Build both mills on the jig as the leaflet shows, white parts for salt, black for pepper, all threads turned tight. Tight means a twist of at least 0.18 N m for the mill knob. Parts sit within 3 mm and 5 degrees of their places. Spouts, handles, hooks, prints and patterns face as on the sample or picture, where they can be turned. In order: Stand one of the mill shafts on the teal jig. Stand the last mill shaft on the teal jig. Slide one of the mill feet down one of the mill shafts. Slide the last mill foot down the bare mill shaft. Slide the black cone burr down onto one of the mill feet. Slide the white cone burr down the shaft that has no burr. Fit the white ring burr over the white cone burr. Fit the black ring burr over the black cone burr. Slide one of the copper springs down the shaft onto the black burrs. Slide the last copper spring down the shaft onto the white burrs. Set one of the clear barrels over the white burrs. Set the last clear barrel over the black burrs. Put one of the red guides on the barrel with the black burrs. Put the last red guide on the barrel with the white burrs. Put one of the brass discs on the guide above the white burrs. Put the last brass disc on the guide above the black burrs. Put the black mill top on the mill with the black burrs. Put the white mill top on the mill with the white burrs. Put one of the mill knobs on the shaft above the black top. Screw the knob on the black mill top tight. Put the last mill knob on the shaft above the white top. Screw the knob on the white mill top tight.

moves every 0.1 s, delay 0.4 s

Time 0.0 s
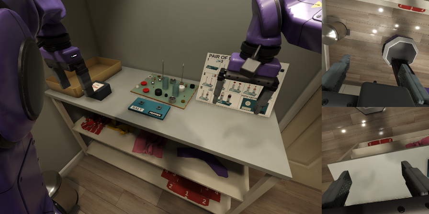C540 R552562325500600500409500542094e581522248 L435562345500600500591500458094e469509268 E524540

hold
R500498500 L500498500
R500493500e500493500 L500493500e500493500
R500485500e500485500 L500485500e500485500
R500475500e500476500 L500476500e500477500
R500468499e498471500 L500468499e499472500
R500465499e498470500 L500466499e499470500
R500467500e499470500 L500467499e499470500
R500468500e499470500 L500468500e499470500
R500470500e499470500 L500469500e499470500
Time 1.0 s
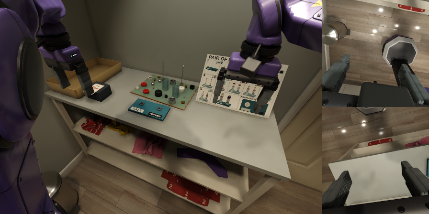C540 R552562325500600500409500542094e581520248 L435562345500600500591500458094e469508268 E524540

R500470500e500470500 L500470500e499470500
R500470500e500470500 L500470500e500470500
R500470500e500470500 L500470500e500470500
R500471500e501470500 L500471500e500470500
R500471500e501470500 L500471500e500470500
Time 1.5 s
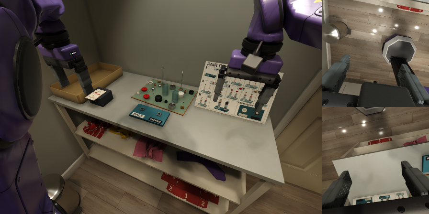C540 R552560325500600500409500542094e581520248 L435560345500600500591500458094e468507268 E524540

R500473500e502470500 L500473500e501470500
R500478500e503473500 L500478500e502472501
L500486500
hold
hold
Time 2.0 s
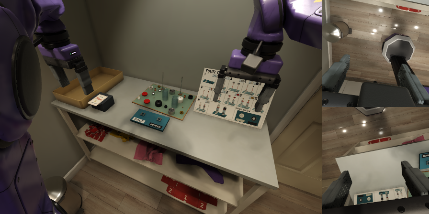C540 R552560325500600500409500542094e581520248 L435561345500600500591500458094e468507268 E524540

hold
L500499500
hold
hold
B501500503
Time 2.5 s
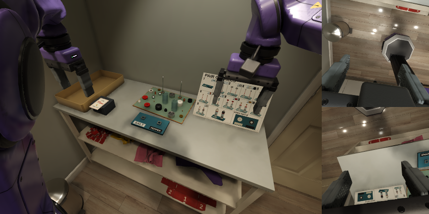C540 R552562325500600500409500542094e582522248 L435562345500600500591500458094e469509268 E524540

B503500511
B505500525
L499500501 B508500540
R498500502 B512501553
L497501500 B515501564
R498500502 B516501572
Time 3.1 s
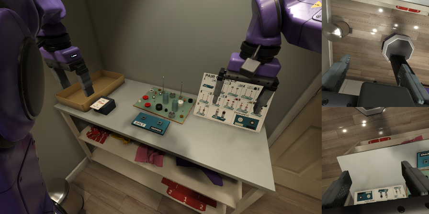C540 R552562325500600500409500542094e581522248 L435562345500600500591500458094e468509268 E524540

L498501500 B517501577
B518501580
R499499499 B518501581
B517501578
B516501572
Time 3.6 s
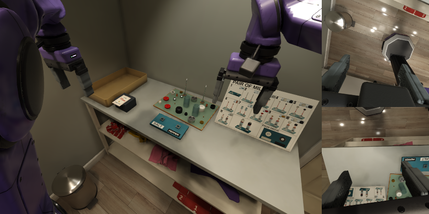C540 R552562325500600500409500542094e581522251 L435562344500600500591500458094e467509267 E524540

B515501564
L501499499 B512501554
B509501541
L502499499 B506500526
R501499497 B504500512
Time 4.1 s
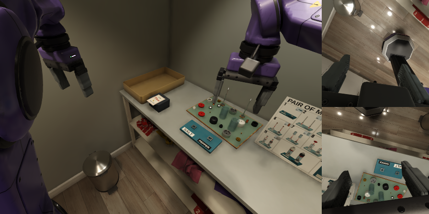C540 R552562325500600500409500542094e581522248 L434562344500600500591500458094e468509267 E524540

R503500497 L503499500 B507500508
R503500498 B516500515
B530501528
R500502506 L500502505 B543502540
L499503507 B554503549
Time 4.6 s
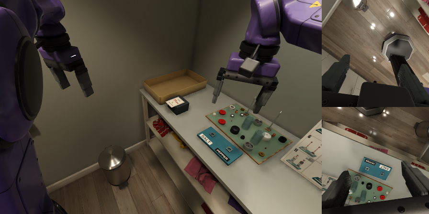C540 R552562325500600500409500542094e582522248 L435562345500600500591500458094e469509267 E524540

B562503555
B567504560
B569504562
B568504562
L498500499 B563503557
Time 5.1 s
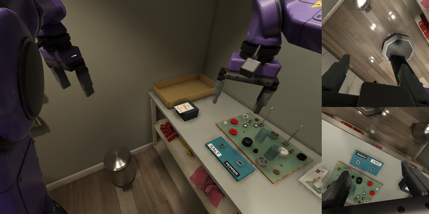C540 R552562325500600500409500542094e581522249 L435562345500600500591500458094e468509269 E524540

B556503552
B546502543
B535502532
L499498496 B521501518
R500497494
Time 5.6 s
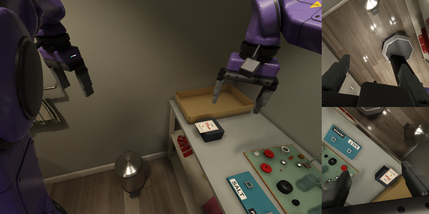C540 R552562325500600500409500542094e581522251 L435562344500600500591500458094e468509269 E524540

L501498495
L501498495
R500499497
hold
hold
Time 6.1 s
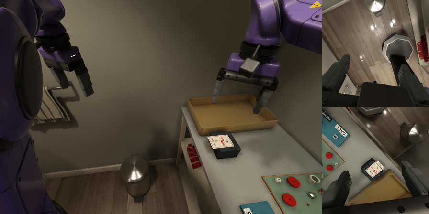C540 R552562325500600499409500542094e581522247 L435562344500600500591500458094e468509266 E524540

hold
hold
hold
E497501
E480503
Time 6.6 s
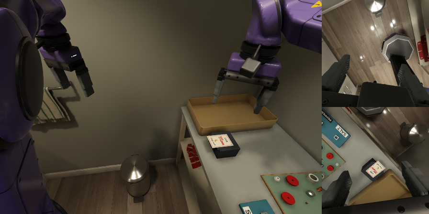C540 R552562325500600500409500542094e582522247 L435562345500600500591500458094e469509267 E524540

E452507
E417512
E384516
E360520
E346522
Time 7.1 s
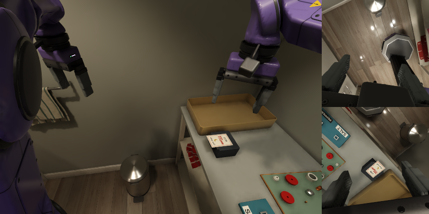C540 R549562327500600500408500539094e581521251 L431562343500600500592500461094e467509267 E523540

E346522
E358521
E381517
E415512
hold
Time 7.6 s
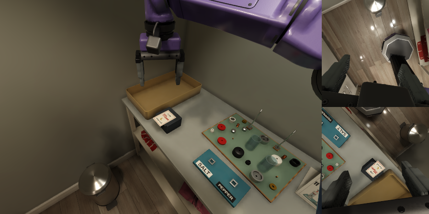C545 R483560337500600500402500478094e553520294 L378560282500600500598500522094e451507241 E487545

hold
hold
hold
hold
hold
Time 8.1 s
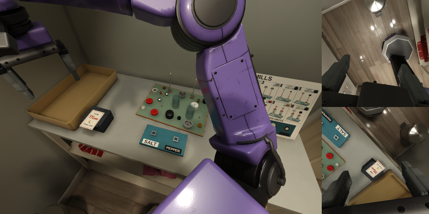C549 R433558316500600500425500434094e516518312 L368559217500600500575500566094e452505217 E458549

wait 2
R499501502501501501500
R497502507503502502500
R495503513506504503500
R491504521509506505500
R488505528512508508500
R484504535515509511500e504504508
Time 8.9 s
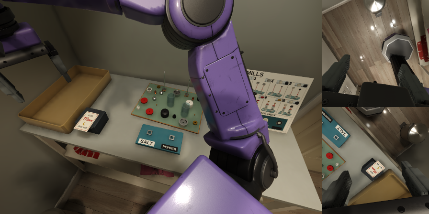C549 R431559315499600501426500433094e514518312 L368559214500600500573500568094e452505215 E457550

R480503542517511514500e505505511
R476501547519512518500e505506512
R472498551520513521500e506506512
R468494552521512526500e508506513
R464487551522511530500e508506513
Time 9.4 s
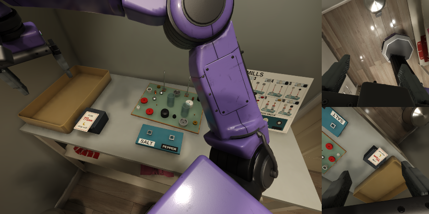C549 R427560324492599514421502439094e514518313 L368559214500600500573500568094e452505215 E457550

R461482548521509534500
R458476542519506538500
R455471533516501541500
R454466522513496543500
R454464508509490544500e512511518
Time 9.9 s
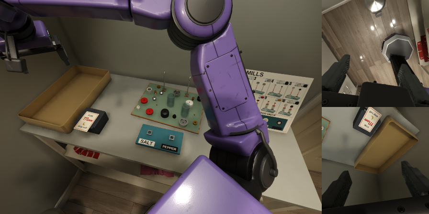C549 R414558345465582545412489453094e517521319 L368559214500600500573500568094e452505215 E457550

R457463492506483544500e513511518
R462463478502477542500e515512518
R470464470501471537500e516513518
R481464471504466530500e518513518
R494466480509465523500e521513517
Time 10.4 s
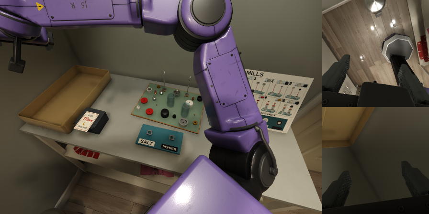C549 R397546354428544554430453445094e521525325 L368559214500600500573500568094e452505215 E457550

R507470494516466516500e524513517
R520479506522468509500e526512516
R530493515526469502500e527513516
R539511521528471495500e528513515
R547531527528474487500e528514514
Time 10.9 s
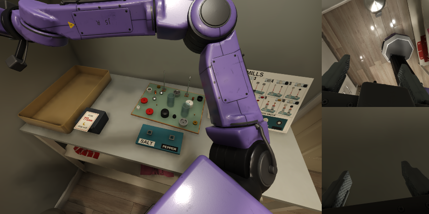C549 R390532346402508520479440423094e527529331 L368559214500600500573500568094e452505215 E457550

R554548533528477480500e527514512
R562563539526480474500e527514510
R571573546525483468500e526514509
R580581553522487464500e525514508
R589584558520490460500e524513507
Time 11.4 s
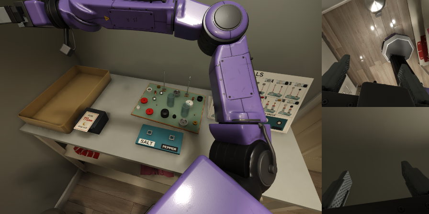C549 R404536353402512486510470405094e538534337 L368559214500600500573500568094e452505215 E457550

R598584562518494458500e523513506
R605580563516497456500e522513505
R611574562514499455500e520513504
R614565559512502456500e519512504
R615556555510503457500e517511503
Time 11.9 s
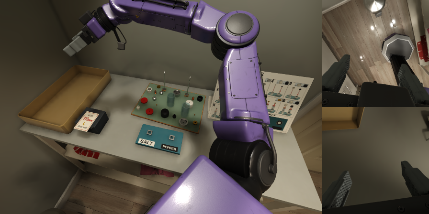C549 R433564372421558479519491402094e548540340 L368559214500600500573500568094e452505215 E457550

R614547550508505459500e516510502
R609537544507505461500e514510502
R603529538506506463500e512509501
R594521532505506467500e511509501
R584515526504506471500e510507500
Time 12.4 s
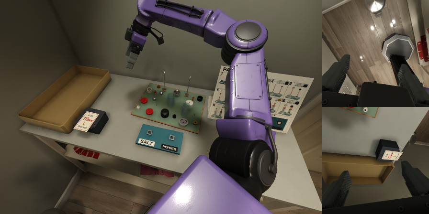C549 R470587391459591491515497401094e555544341 L368559214500600500573500568094e452505215 E457550

R573510521504505475500e509506500
R561506516503504479500e507505500
R548503512502503483500e505504500
R534501508501502487500e503503500
R521500504
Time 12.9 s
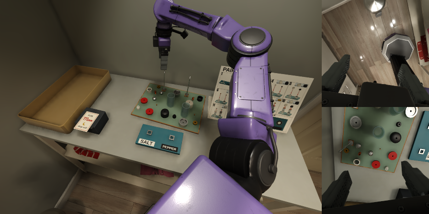C549 R507598405501600498507498400094e560548341 L368559214500600500573500568094e452505215 E457550

R511500502
hold
hold
hold
hold
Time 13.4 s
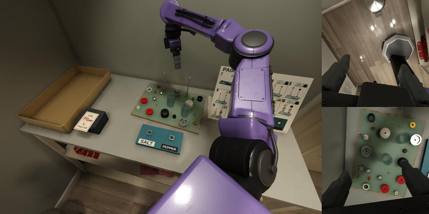C549 R523599408520598500503500400094e562549341 L368559214500600500573500568094e452505215 E457550

R507506503501498500500
R516513507501496499500
R526521512501493499500
R533525515500491499460
R535531516500489500460
R534534515500488500460
R532533514500488500472
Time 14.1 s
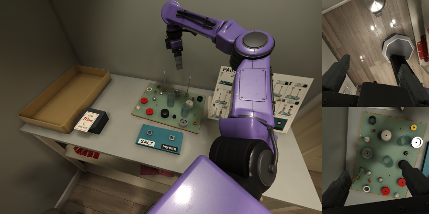C549 R526601410521598501505500400094e565551341 L368559214500600500573500568094e452505215 E457550

R529529513500489500500
R525526511500490500500
R520524509501492500500
R514524506
R508523503501496500500
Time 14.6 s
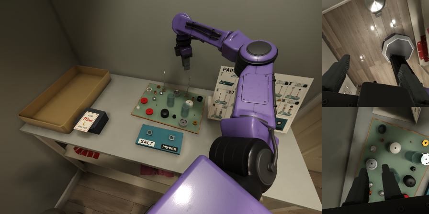C549 R538613415521598504519500402026e570558341 L368559214500600500573500568094e452505215 E457550

R504517502
R501510500500499500500
hold
hold
hold
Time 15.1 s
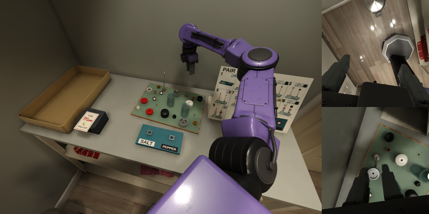C549 R545621418520598506527500404026e573561341 L368559214500600500573500568094e452505215 E457550

R500508500
R499517501
R499531501e497511503
R499540501
R499542500
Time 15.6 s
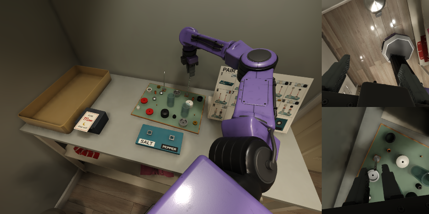C549 R545624418520598506528500404026e573562341 L368559214500600500573500568094e452505215 E457550

R500538500
R500530499
R500523499
R500514500
hold
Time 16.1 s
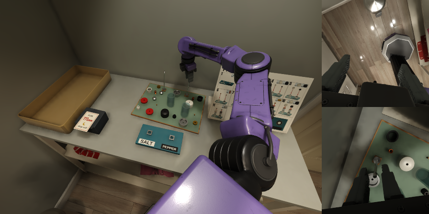C549 R545637418520598506528500404026e571565342 L368559214500600500573500568094e452505215 E457550

hold
R500501500500500500474
hold
hold
hold
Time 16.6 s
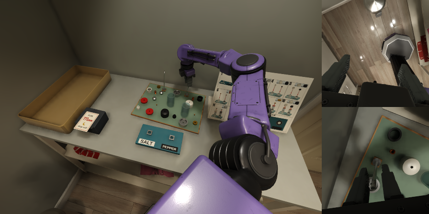C549 R545643418520598506528500404026e570567343 L368559214500600500573500568094e452505215 E457550

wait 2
R500492500
R500484500
R500473500
R500466499
R500467499
R500473499
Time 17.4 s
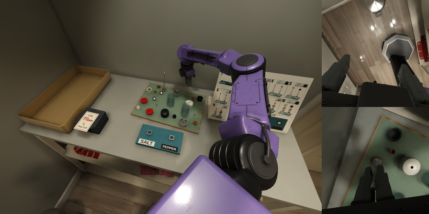C549 R545643418520598506528500404009e570566343 L368559214500600500573500568094e452505215 E457550

R500483499
hold
hold
hold
hold
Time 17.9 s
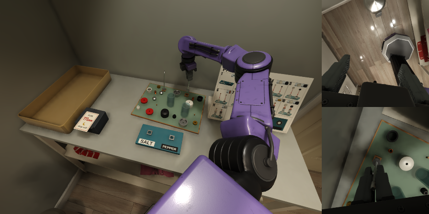C549 R545631418520598506528500404009e572563342 L368559214500600500573500568094e452505215 E457550

R500489500
R499479499
R495471495
R490470487
R480474476
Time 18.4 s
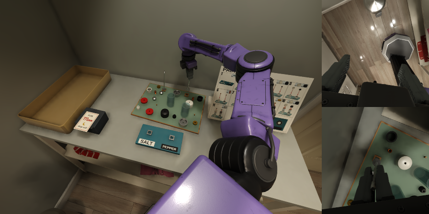C549 R545630418520598506528500404009e572563341 L368559214500600500573500568094e452505215 E457550

R471478464500499499500e514499493
R462484454
R457488448499498500500
R454492444499498500500
R452494442
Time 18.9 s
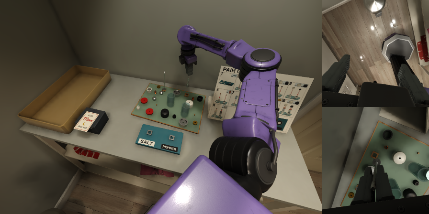C549 R540620413520598507528501404009e575561339 L368559214500600500573500568094e452505215 E457550

R452496441499498500500
R452498441
R452500441e489489503
R452502441499498500500
R452505441
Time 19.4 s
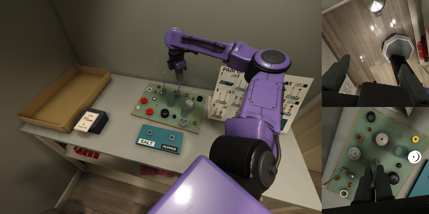C549 R523616393521598507531500405009e578560338 L368559214500600500573500568094e452505215 E457550

R452509441
R452513441499498501500
R452517441e464483508
R453521443499498501500e460486509
R455524445e455489509
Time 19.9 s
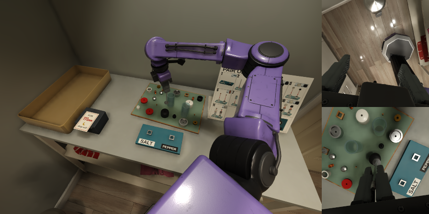C549 R505617371521598508533500406009e572554339 L368558214500600500573500568094e452505215 E457550

R459528450e455492508
R465530457499499501500e457496506
R475529469e467502505
R484526480e477505504
R492518489e487506503
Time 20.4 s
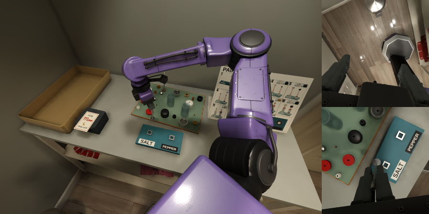C549 R489624352521598508535500406009e561549342 L368559214500600500573500568094e452505215 E457550

hold
R499504498
hold
hold
hold
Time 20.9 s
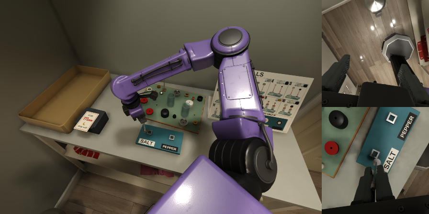C549 R481633342520598507535500406009e548549344 L368558214500600500573500568094e452505215 E457550

R506502503499500503500
R513505507497500506500
R519508511495500509500
R522509512494500510500
R519510510494500509500
R514509507496500507500
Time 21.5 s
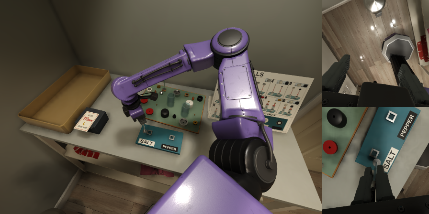C549 R482634343518598506535500406009e551550344 L368559214500600500573500568094e452505215 E457550

R507507504
R503504502499500502500
hold
R500500500
hold
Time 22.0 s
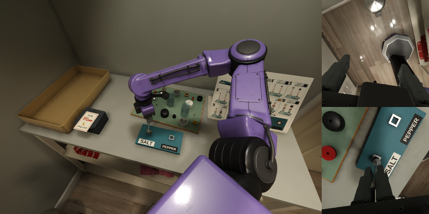C549 R488637346507600500536498407009e564557343 L368558214500600500573500568094e452505215 E457550

hold
R500500500
R501501500500499501500
R502502501
R503503501
